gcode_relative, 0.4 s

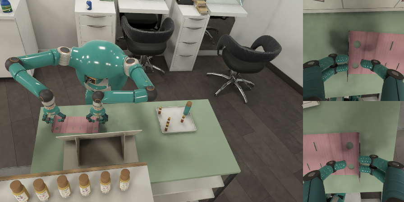R 505 -169 29, -1 5 -100, 18 -98 -5, 25, tips 0 -24 129, 12 18 129, -12 19 129. L 459 79 28, 2 -6 -100, 19 -98 6, 25, tips 0 24 130, 12 -19 129, -12 -19 129. Base. Camera 1370 345 1265, -69 4 -73, -9 99 13

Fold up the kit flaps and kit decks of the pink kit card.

T1 G91 G1 X-3.5 Y17.2 Z-6.9 A0.0 B0.0 C0.0 S27.3
T1 M100 (index) 0.0 3.5 2.0
T1 M100 (middle) 0.0 2.9 1.4
T2 G91 G1 X3.1 Y-16.4 Z-7.4 A0.0 B0.0 C0.0 S27.2
T2 M100 (index) 0.0 -4.2 2.6
T2 M100 (middle) 0.0 -2.7 1.3
